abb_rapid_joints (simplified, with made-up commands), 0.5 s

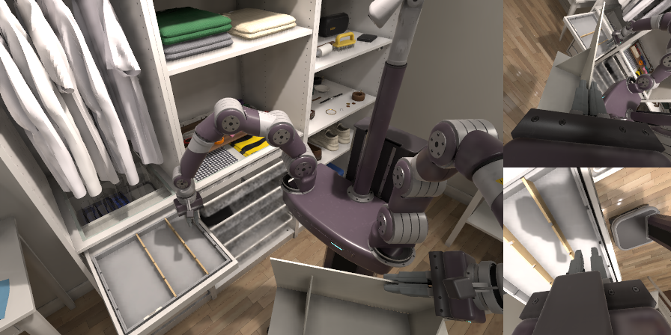R joints 30 30 25 93 1 32 72, 414 -388 101, 1 0 -100, -98 21 -1, 17. L joints 50 -3 18 89 -139 -104 -90, 328 286 461, 23 -72 -65, -70 -59 41, 7. Torso joints 800. Base. Camera 685 348 959, -48 -62 -63, -77 63 -4
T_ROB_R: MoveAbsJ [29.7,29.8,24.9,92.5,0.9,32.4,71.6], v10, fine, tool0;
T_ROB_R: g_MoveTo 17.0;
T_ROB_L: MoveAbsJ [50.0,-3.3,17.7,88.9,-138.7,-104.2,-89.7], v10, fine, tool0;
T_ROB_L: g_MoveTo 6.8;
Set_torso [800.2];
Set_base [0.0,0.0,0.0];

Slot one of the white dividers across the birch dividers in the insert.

T_ROB_R: MoveAbsJ [51.3,17.4,28.6,106.1,0.5,28.4,78.0], v400, fine, tool0;
T_ROB_L: MoveAbsJ [50.0,-3.1,17.6,88.7,-138.5,-104.3,-89.5], v10, fine, tool0;
T_ROB_L: g_MoveTo 0.0;
